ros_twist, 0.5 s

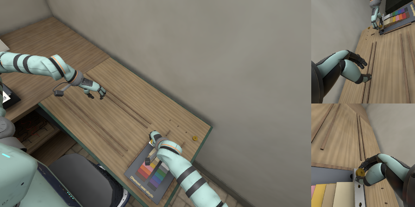R 434 -130 920, -1 -1 -100, 59 81 -2, 18, tips 12 25 104, 20 56 105, 5 56 105. L 402 199 1021, 0 0 -100, -71 71 0, 25, tips 13 -21 104, 20 -58 105, 5 -58 105. Base. Camera 242 -193 1599, 47 24 -85, 61 -79 11

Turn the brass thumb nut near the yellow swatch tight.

right_twist: {linear: {x: 0.001, y: 0.002, z: 0.002}, angular: {x: 0.00, y: -0.02, z: -1.77}}
right_gripper: {position: 0.018}
right_thumb: {thumb_x: -0.005, thumb_y: -0.033, thumb_z: 0.010}
right_index: {index_x: 0.003, index_y: 0.022, index_z: 0.006}
right_middle: {middle_x: 0.000, middle_y: 0.014, middle_z: 0.004}
left_twist: {linear: {x: 0.001, y: 0.001, z: 0.000}, angular: {x: 0.00, y: 0.00, z: 0.00}}
left_gripper: {position: 0.025}
left_thumb: {thumb_x: 0.000, thumb_y: 0.000, thumb_z: 0.000}
left_index: {index_x: 0.000, index_y: 0.000, index_z: 0.000}
left_middle: {middle_x: 0.000, middle_y: 0.000, middle_z: 0.000}
cmd_vel: {linear: {x: 0.000, y: 0.000}, angular: {z: 0.000}}
